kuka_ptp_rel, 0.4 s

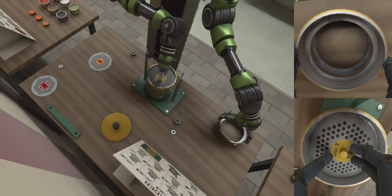R joints -62 -8 107 -32 -78 -122, 297 77 148, -3 0 -100, -100 -8 3, 29, tips 0 -26 145, 12 20 147, -12 20 147. L joints 35 -7 91 -21 -48 -147, 383 473 57, 0 0 -100, 51 86 0, 126, tips 0 77 144, 12 -78 144, -12 -77 144. Torso joints 751. Base. Camera 788 147 851, -45 -12 -89, -35 93 6

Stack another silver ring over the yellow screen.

R: PTP_REL {A1 5.23, A2 -0.69, A3 5.60, A4 0.51, A5 -5.08, A6 -1.77}
R: GRIP(25.1)
R: SET_thumb({thumb_x 0.0, thumb_y 6.1, thumb_z 0.4})
L: PTP_REL {A1 -1.67, A2 -1.31, A3 5.92, A4 0.51, A5 -4.83, A6 -0.72}
L: GRIP(122.1)
